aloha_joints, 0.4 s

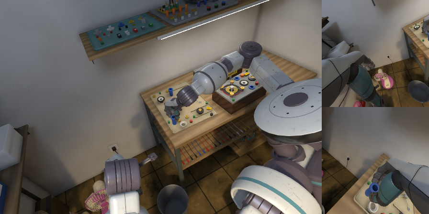R joints 141 31 -97 117 64 -87 95, 709 15 123, 0 0 -100, 99 -12 0, 29, tips 22 32 153, 34 83 154, 9 82 154. L joints 39 82 41 129 88 -99 33, 513 457 293, 0 0 -100, -100 0 0, 119, tips 21 14 152, 30 -130 154, 6 -130 154. Torso joints 269. Base. Camera 130 503 944, 59 -42 -69, -69 -71 -16
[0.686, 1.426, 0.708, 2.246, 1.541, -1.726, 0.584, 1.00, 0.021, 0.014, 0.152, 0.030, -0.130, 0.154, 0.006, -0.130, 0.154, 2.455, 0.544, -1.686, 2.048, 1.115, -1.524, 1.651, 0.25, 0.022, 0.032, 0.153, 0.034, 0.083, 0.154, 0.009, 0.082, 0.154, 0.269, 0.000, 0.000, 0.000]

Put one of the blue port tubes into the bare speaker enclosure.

[0.685, 1.423, 0.707, 2.246, 1.539, -1.726, 0.583, 1.00, 0.021, 0.014, 0.152, 0.030, -0.130, 0.154, 0.006, -0.130, 0.154, 2.516, 0.690, -1.660, 2.054, 1.185, -1.501, 1.503, 0.12, 0.022, 0.043, 0.150, 0.033, 0.077, 0.153, 0.008, 0.076, 0.152, 0.270, 0.000, 0.000, 0.000]
